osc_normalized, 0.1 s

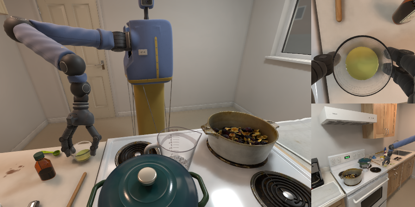R 804 -375 41, 38 -9 -92, -21 -98 1, 75, tips 0 -52 176, 15 45 178, -15 46 178. Camera 1323 -110 464, -91 11 -41, 13 99 -4

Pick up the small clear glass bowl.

[0.003, 0.000, 0.005, 0.000, 0.000, 0.000, 0.25, 0.000, 0.010, -0.002, 0.000, -0.012, -0.001, 0.000, -0.015, -0.006]
